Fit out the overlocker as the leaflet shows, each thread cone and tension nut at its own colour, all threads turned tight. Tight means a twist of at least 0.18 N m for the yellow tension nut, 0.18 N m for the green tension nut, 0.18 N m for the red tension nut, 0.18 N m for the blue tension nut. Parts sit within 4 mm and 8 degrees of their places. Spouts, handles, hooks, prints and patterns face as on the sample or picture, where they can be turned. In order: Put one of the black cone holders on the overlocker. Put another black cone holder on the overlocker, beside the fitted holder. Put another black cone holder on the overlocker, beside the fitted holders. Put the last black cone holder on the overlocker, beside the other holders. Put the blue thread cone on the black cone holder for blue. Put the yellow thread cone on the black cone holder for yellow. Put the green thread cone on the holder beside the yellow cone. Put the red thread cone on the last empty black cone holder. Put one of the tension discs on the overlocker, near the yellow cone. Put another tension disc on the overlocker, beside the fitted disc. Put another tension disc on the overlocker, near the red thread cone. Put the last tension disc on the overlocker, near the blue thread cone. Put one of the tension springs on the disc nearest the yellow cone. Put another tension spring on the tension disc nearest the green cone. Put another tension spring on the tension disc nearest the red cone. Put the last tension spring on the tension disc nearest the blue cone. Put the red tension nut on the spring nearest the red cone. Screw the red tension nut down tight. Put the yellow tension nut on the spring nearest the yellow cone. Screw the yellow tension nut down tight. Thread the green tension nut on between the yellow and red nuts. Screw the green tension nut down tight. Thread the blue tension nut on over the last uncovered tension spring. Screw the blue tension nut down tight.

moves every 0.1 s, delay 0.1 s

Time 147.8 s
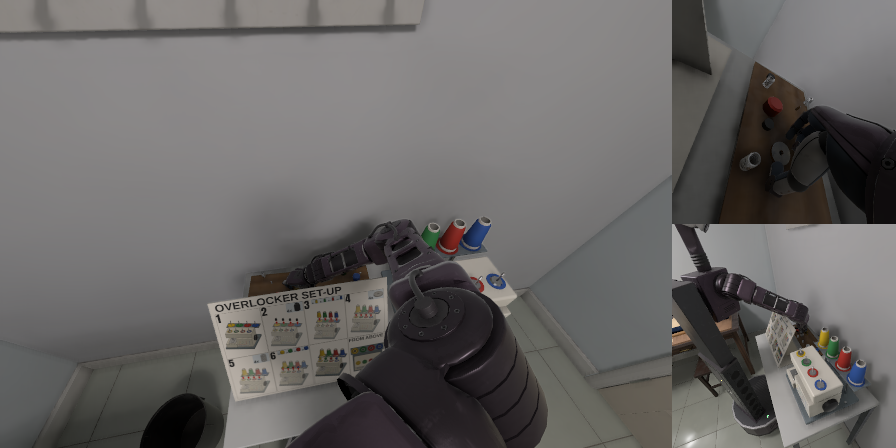C546 R465688344497600501405497532022t514515590i513564592m506537562r492534555l482533550e534597325 E455546

hold
R500500499
R500502499
R500503499
R499504499
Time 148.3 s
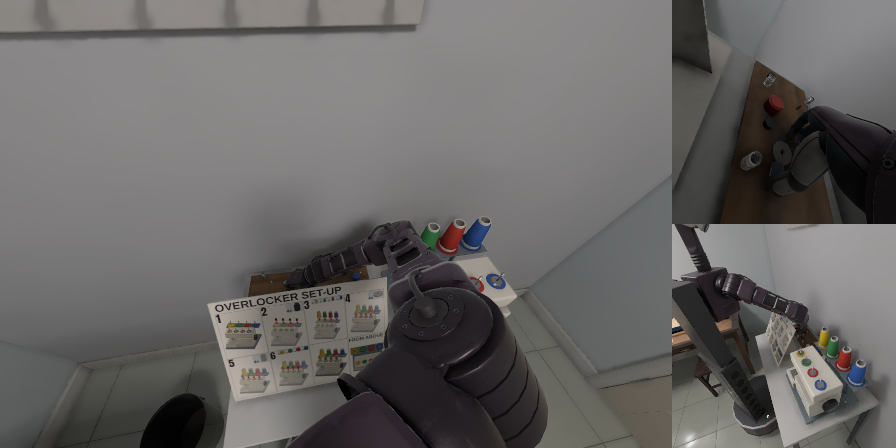C546 R466688345497600501405497533022t514515590i513564592m506537562r492534555l482533550e534598325 E455546

R499504499
R500499499
R500499499
Rr499500500
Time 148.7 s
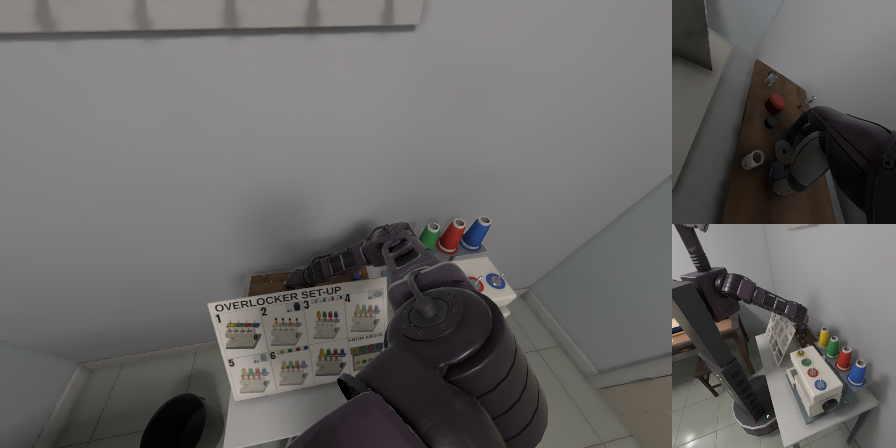C546 R466689345497600501405497532022t514515590i513563592m506537562r492534555l482533550e534598325 E455546

hold
hold
hold
Rt500502500i500497500
